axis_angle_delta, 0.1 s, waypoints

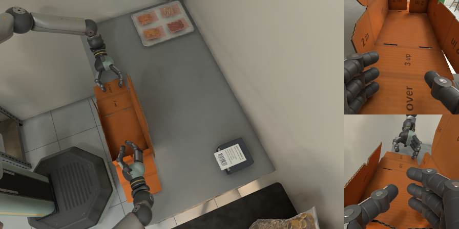R 480 -92 854, 3 99 -13, 96 1 29, 11, tips 0 -14 144, 23 15 146, 0 15 146, -23 15 146. L 511 238 802, -2 -94 -35, -100 2 0, 60, tips 0 40 145, 23 -38 147, 0 -38 147, -23 -38 146. Base. Camera 546 -430 1929, 14 35 -93, 92 -39 0

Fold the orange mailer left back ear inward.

right position: -0.1 0.3 -1.4; rotation: 0.74 -0.64 -0.20 1.9; gripper: 1.4; thumb: 0.0 -0.3 0.1; index: 0.0 -0.1 0.0; middle: 0.0 0.0 0.0; ring: 0.0 -0.1 0.0
left position: 0.2 -0.1 -0.2; rotation: 0.20 -0.43 0.88 0.9; gripper: 6.0; thumb: 0.0 -0.1 0.0; index: 0.0 0.0 0.0; middle: 0.0 0.0 0.0; ring: 0.0 0.0 0.0
base: 0.0 0.0 0.0
